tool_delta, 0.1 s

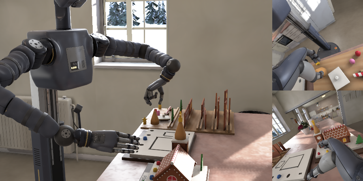R -54 456 1210, 57 44 69, 81 -20 -55, 96, tips 15 -12 123, 21 106 124, 4 106 125, -13 107 122, -28 104 102. L 92 465 1795, 4 100 -3, 100 -4 0, 34, tips 15 -22 124, 23 -71 125, 7 -72 125, -10 -40 66, -21 -40 60. Base. Camera 1480, 0 22 98, 100 2 0

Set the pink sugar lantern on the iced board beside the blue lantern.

R500500500i500500500r500500500 L555512513502502495501t500500500m500500500r500500500l500500500 B500500500
